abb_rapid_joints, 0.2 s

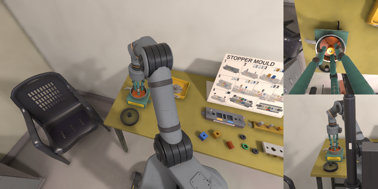R joints -54 19 39 85 -18 66 150, 502 362 942, 0 0 -100, 73 -68 0, 36. Torso joints 760. Base. Camera 11 190 1585, 58 18 -80, 29 -96 0
MoveAbsJ [-53.6,19.5,39.0,84.9,-18.2,65.9,149.5], vmax, fine, tool0;
g_MoveTo 35.5;
Set_torso [759.8];
Set_base [0.0,0.0,0.0];

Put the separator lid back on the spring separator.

MoveAbsJ [-53.7,19.6,38.9,85.1,-18.2,65.7,149.7], vmax, fine, tool0;
g_MoveTo 37.7;
